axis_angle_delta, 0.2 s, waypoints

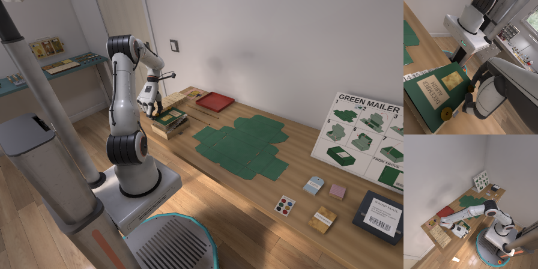R 403 324 89, 0 0 -100, -93 -36 0, 16, tips 24 40 155, 25 91 156, 9 63 92, -14 60 81, -32 59 73. Base. Camera -175 -634 749, 55 58 -60, 67 -74 -10

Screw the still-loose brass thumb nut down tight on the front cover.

position: 0.0 0.0 0.0; rotation: -0.03 0.89 -0.46 0.4; gripper: 1.6; thumb: 0.0 -0.1 0.0; index: 0.0 0.2 0.0; middle: 0.0 -0.2 1.1; ring: 0.0 -0.2 0.7; little: 0.1 -0.2 0.7
base: 0.0 0.0 0.0
